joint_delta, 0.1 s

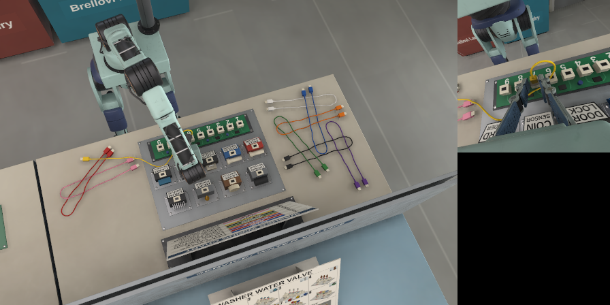R joints -8 57 5 82 5 86 10, 397 111 55, -71 2 -70, 2 100 1, 24. Torso joints 391. Base. Camera 1037 26 1550, -33 15 -93, 34 94 3

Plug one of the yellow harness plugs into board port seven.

R499500500495500505501506 B500500500
